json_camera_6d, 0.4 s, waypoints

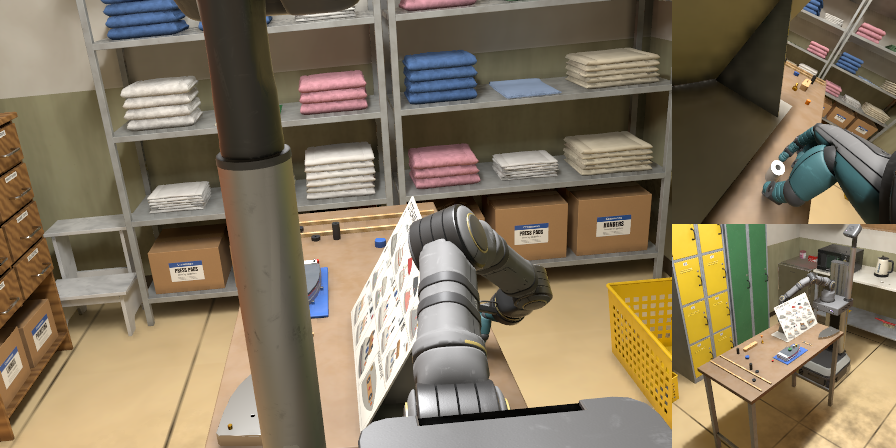R 265 234 1289, -26 90 35, -2 -36 93, 19, tips 12 17 104, 13 62 105, 6 37 62. Base. Camera 728, -9 -93 -36
{"arm": {"position": [0.265, 0.234, 1.289], "rotation": [-0.967, -0.233, -0.107, -0.015, -0.365, 0.931], "gripper": 0.019, "thumb": [0.012, 0.017, 0.104], "index": [0.013, 0.062, 0.105], "middle": [0.006, 0.037, 0.062]}, "base": [0.000, 0.000, 0.000]}

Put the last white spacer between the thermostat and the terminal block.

{"arm": {"position": [0.265, 0.234, 1.288], "rotation": [-0.967, -0.233, -0.106, -0.014, -0.365, 0.931], "gripper": 0.009, "thumb": [0.013, 0.024, 0.104], "index": [0.013, 0.053, 0.105], "middle": [0.006, 0.037, 0.062]}, "base": [0.000, 0.000, 0.000]}
